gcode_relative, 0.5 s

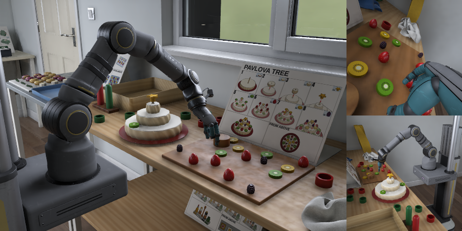R 508 -115 67, 16 -5 -99, -33 -95 0, 33, tips 12 8 104, 12 70 105, 5 37 62. Base. Camera -300 -832 515, 63 71 -32, 75 -67 -1

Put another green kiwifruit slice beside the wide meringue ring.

G91 G1 X1.9 Y-3.1 Z-3.7 A0.0 B0.0 C0.0 S33.0
